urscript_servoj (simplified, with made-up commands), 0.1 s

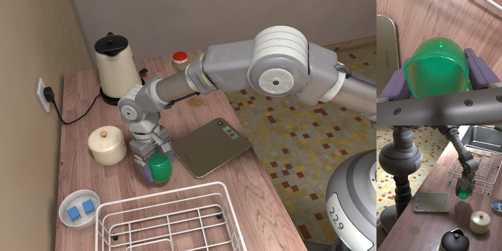R joints 26 62 -8 63 13 64 21, 560 -288 83, -9 14 -99, 85 53 0, 75. Torso joints 248. Camera 591 232 774, -16 -68 -72, -96 28 -5
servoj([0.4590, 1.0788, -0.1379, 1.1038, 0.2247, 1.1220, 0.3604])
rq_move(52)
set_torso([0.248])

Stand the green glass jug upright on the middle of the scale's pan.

servoj([0.5281, 0.9862, -0.1433, 1.3009, 0.2161, 1.0289, 0.2634])
rq_move(73)
